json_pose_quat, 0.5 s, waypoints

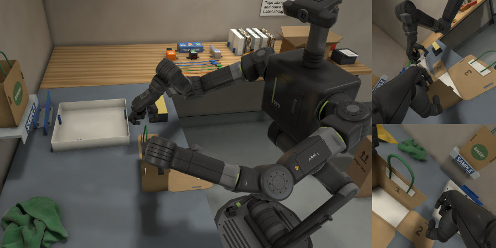R 560 -191 142, -5 0 -100, 100 -8 -5, 18, tips 17 23 107, 17 70 108, 6 44 75, -10 40 66, -22 39 60. L 574 28 138, -3 -20 -98, 19 96 -21, 18, tips 17 -24 106, 17 -70 108, 6 -44 74, -10 -40 66, -22 -39 59. Base. Camera 790 704 799, -33 -74 -58, -93 37 5
{"right": {"position": [0.560, -0.191, 0.142], "rotation": [0.020, -0.734, -0.679, 0.019], "gripper": 0.018, "thumb": [0.017, 0.023, 0.107], "index": [0.017, 0.070, 0.108], "middle": [0.006, 0.044, 0.075], "ring": [-0.010, 0.040, 0.066], "little": [-0.022, 0.039, 0.060]}, "left": {"position": [0.574, 0.028, 0.138], "rotation": [0.008, -0.096, -0.990, 0.103], "gripper": 0.018, "thumb": [0.017, -0.024, 0.106], "index": [0.017, -0.070, 0.108], "middle": [0.006, -0.044, 0.074], "ring": [-0.010, -0.040, 0.066], "little": [-0.022, -0.039, 0.059]}, "base": [0.000, 0.000, 0.000]}

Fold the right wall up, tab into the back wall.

{"right": {"position": [0.549, -0.217, 0.113], "rotation": [0.006, -0.596, -0.803, 0.005], "thumb": [0.016, 0.023, 0.106], "index": [0.017, 0.070, 0.107], "middle": [0.006, 0.044, 0.074], "ring": [-0.011, 0.040, 0.066], "little": [-0.022, 0.040, 0.059]}, "left": {"position": [0.573, 0.028, 0.134], "rotation": [0.008, -0.096, -0.990, 0.104], "thumb": [0.017, -0.024, 0.107], "index": [0.017, -0.069, 0.107], "ring": [-0.010, -0.041, 0.067], "little": [-0.021, -0.039, 0.058]}}
